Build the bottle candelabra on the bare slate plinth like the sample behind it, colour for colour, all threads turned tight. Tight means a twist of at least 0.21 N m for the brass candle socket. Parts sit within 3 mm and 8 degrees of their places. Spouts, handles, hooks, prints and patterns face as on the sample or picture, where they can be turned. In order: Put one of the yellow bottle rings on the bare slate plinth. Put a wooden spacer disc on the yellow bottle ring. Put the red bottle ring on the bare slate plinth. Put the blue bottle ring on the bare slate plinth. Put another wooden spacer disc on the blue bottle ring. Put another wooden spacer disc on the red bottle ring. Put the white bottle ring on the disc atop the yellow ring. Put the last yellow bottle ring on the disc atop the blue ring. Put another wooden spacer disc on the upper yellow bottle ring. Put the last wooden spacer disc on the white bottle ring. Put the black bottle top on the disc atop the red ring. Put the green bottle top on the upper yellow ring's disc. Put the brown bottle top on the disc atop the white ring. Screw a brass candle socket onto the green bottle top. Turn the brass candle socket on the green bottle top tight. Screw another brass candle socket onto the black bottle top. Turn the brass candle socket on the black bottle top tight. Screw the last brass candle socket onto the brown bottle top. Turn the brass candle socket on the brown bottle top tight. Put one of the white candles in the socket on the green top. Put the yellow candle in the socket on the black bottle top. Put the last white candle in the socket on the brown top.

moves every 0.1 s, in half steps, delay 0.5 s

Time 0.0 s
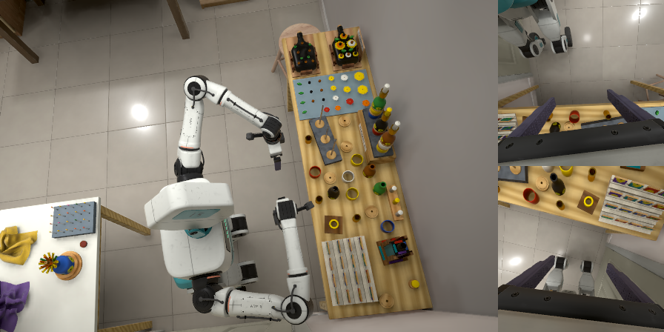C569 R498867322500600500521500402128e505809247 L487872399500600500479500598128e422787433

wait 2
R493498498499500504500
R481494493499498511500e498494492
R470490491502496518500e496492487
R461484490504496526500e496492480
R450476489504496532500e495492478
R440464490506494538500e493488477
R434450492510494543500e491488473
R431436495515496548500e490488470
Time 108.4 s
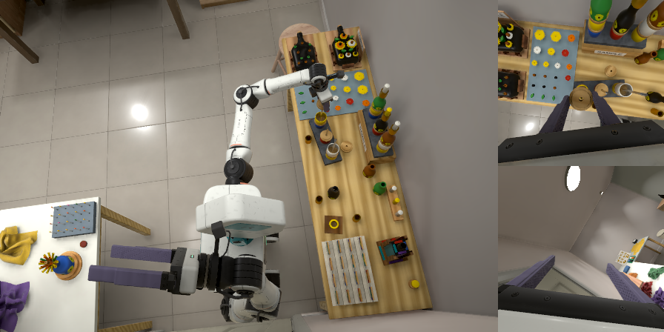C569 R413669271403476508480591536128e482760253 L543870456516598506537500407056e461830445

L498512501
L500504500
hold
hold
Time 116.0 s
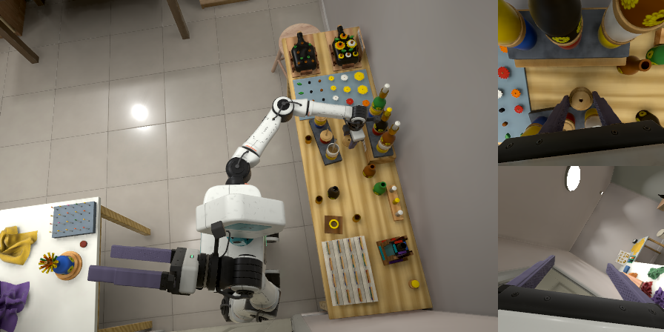C569 R413669271403476508480591536128e481760253 L573901426500600500524500403057e498831432

L440442463
L430466459
L433486461
L456506474
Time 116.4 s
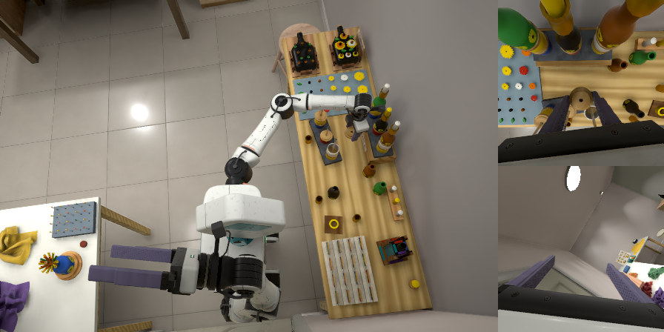C569 R413669271403476508480591536128e481760253 L571879425500600500524500403057e497825432

L479520486
L492518494
hold
hold
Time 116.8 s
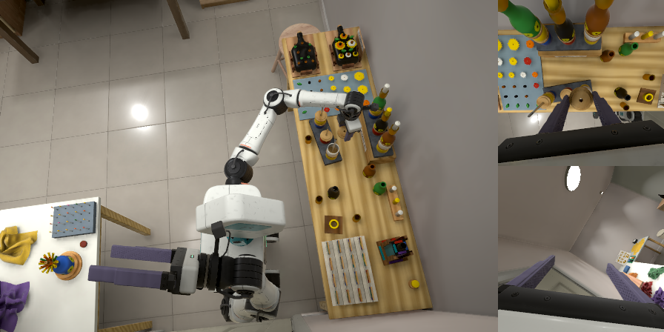C569 R413669271403476508480591536128e481760253 L560868418501600501524501403057e490823436

hold
L502512499
L502522499
L500526500
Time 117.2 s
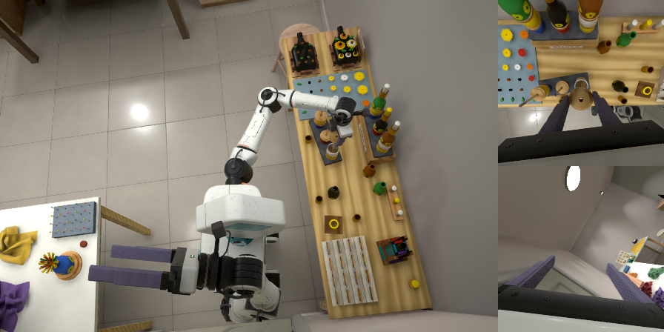C569 R413669271403476508480591536128e481760253 L554870415500600500524500403057e486825438

L500528500497500499500
L500528500
L500524500500500500500e494498502
L500514500
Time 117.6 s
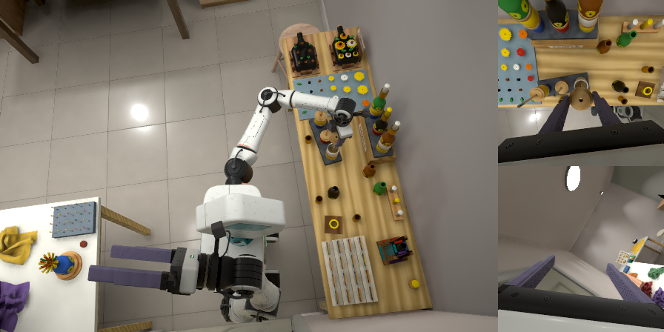C569 R413669271403476508480591536128e481760253 L554872414500600500524500403057e486825438

hold
hold
hold
L500516500
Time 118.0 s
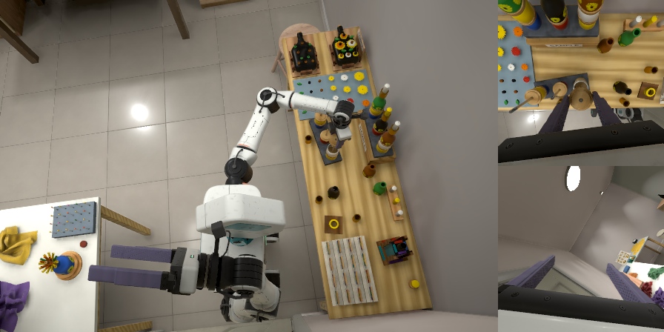C569 R413669271403476508480591536128e481760253 L554878415500600500524500403057e484827439

L500536500
L500560500
L500574500
L500566500
L501548502
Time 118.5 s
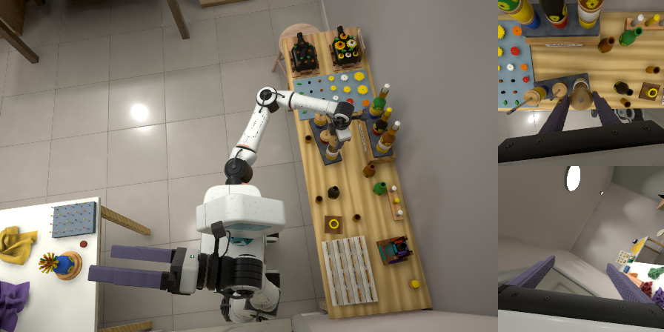C569 R413669271403476508480591536128e481760253 L554879414500600500524500403057e484827439

L500532500
L500522500
L500516500
L500514500
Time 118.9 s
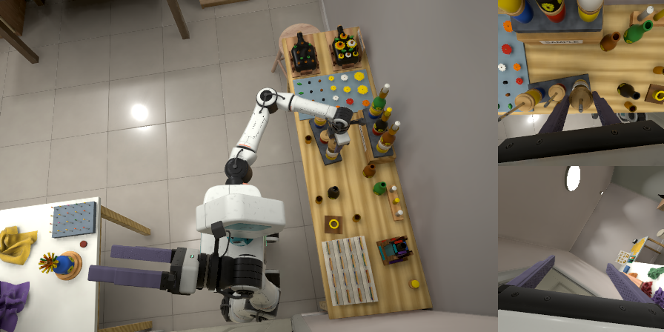C569 R413669271403476508480591536128e481760253 L554890414500600500524500403057e483829440

L500508500
L500508500
hold
hold
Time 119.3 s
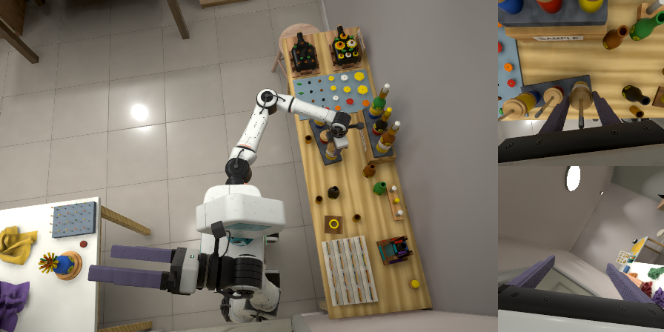C569 R413669271403476508480591536128e481760253 L554899415500600500524500403057e483832440

L500508500500500500512
hold
hold
hold
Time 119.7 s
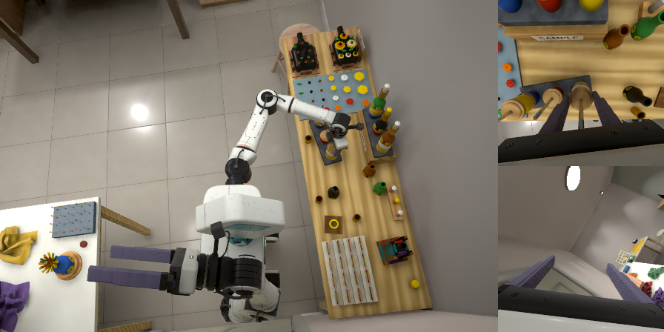C569 R413669270403476508480591536128e481760253 L554900415500600500524500403057e483832440

L500496500
L499478498
L500458500
L503434501501500496500
L504414499501500491500
L502402493503500489500
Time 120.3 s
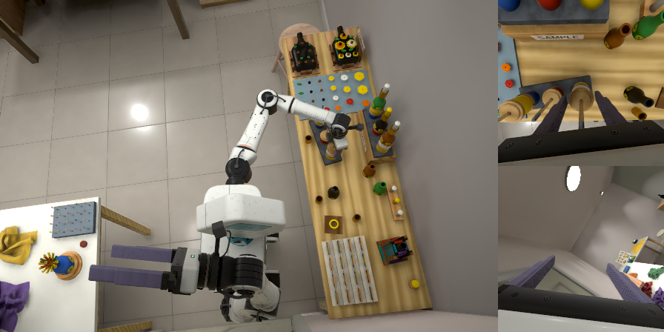C569 R413669271403476508480591536128e481760253 L554901415500600500524500403069e483832440

L502404487504500486467
L501422470504500486500
L500444454505500488500e505478496
L501472432504500486500
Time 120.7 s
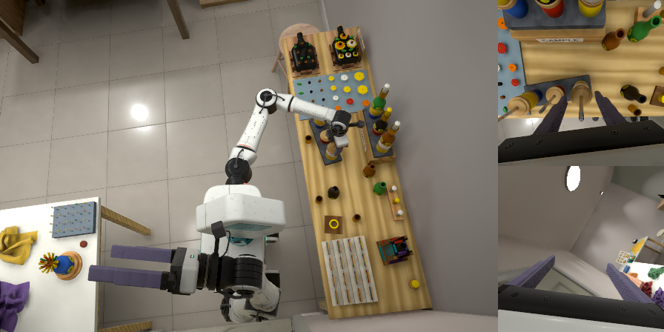C569 R413669271403476508480591536128e481760253 L554892415502600500524500403069e482830440

L501496418503500484500
L499520412503500484500
L499536412503500484500
L500548414503500482500
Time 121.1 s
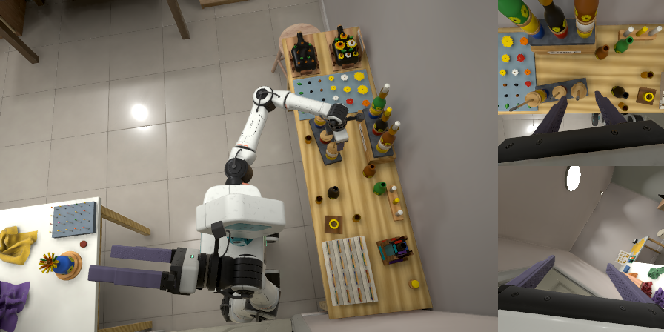C569 R413669271403476508480591536128e481760253 L554871410513599503524500403069e482825440

L501556418503500482500
L499562427503500484500
L500568435503502484500
L500576449502502487500e534520481
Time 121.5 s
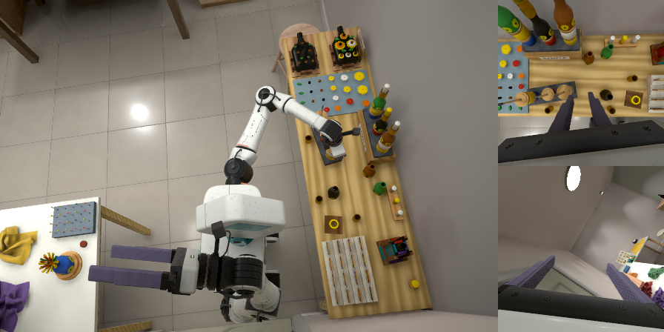C569 R413669271403476508480591536128e482760253 L554871392525597507525500403036e486825438

L500580466501500489500
L501566483499500492500
L500546494
L499522498
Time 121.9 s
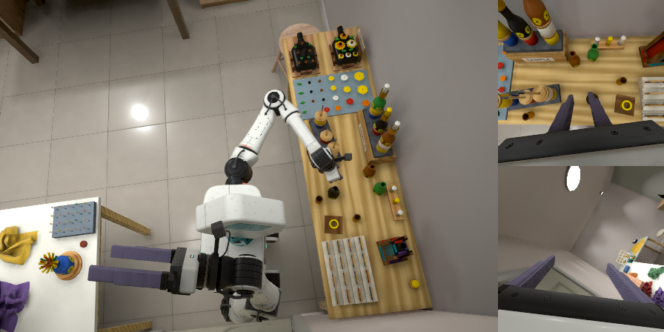C569 R413669271403476508480591536128e481760253 L554884375537592510525500403036e495828434

hold
L500500500
hold
L501502502502500499500
